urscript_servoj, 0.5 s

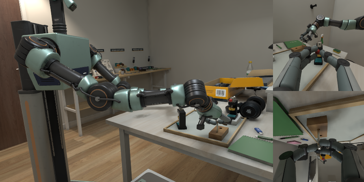R joints 53 3 43 44 -68 -150, 773 -122 825, 46 61 -65, -79 61 0, 5, tips 0 -12 129, 12 10 130, -12 11 130. L joints 35 7 53 96 -86 -2, 624 75 853, 14 -99 0, -99 -14 0, 4, tips 0 11 145, 12 -9 147, -12 -10 146. Torso joints 591. Base. Camera 587 -872 1108, -18 96 -19, 98 18 -6
servoj([0.9266, 0.0467, 0.7589, 0.7626, -1.1940, -2.6253]) # right
rq_move(245) # right
set_thumb([0.000, -0.012, 0.129]) # right
set_index([0.012, 0.010, 0.130]) # right
set_middle([-0.012, 0.011, 0.130]) # right
servoj([0.6042, 0.1302, 0.9309, 1.6771, -1.5074, -0.0316]) # left
rq_move(247) # left
set_thumb([0.000, 0.011, 0.145]) # left
set_index([0.012, -0.009, 0.147]) # left
set_middle([-0.012, -0.010, 0.146]) # left
set_torso([0.591])
set_base([0.000, 0.000, 0.0000])

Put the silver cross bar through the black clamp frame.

servoj([0.9078, 0.0323, 0.9355, 0.6582, -1.3274, -2.2962]) # right
rq_move(255) # right
set_thumb([0.000, -0.009, 0.127]) # right
set_index([0.012, 0.007, 0.129]) # right
set_middle([-0.012, 0.007, 0.129]) # right
rq_move(254) # left
set_thumb([0.000, 0.009, 0.145]) # left
set_index([0.012, -0.007, 0.146]) # left
set_middle([-0.012, -0.009, 0.146]) # left
set_base([0.000, 0.000, 0.0002])
